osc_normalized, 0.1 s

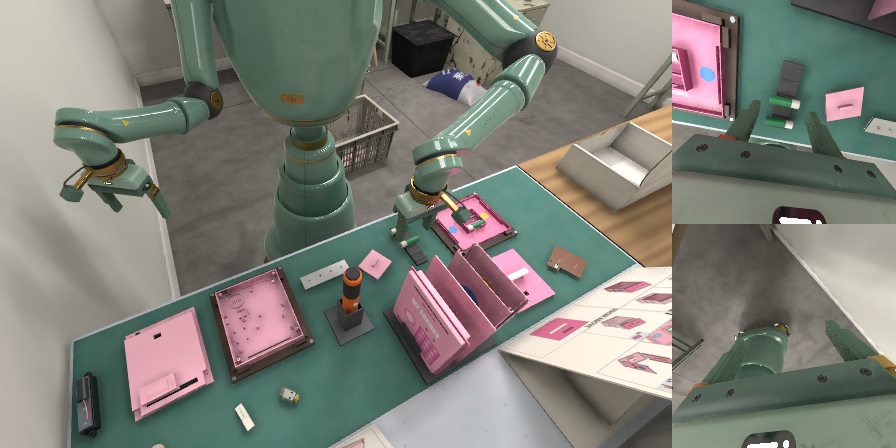R 463 -293 90, 0 0 -100, 0 -100 0, 110. L 403 335 63, -1 1 -100, 57 -82 -1, 64. Camera 860 218 637, -61 -9 -79, -15 99 1

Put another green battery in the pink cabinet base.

[0.000, 0.000, 0.000, 0.000, 0.000, 0.000, -1.00, 0.002, -0.003, -0.007, 0.000, 0.000, 0.000, -0.17]
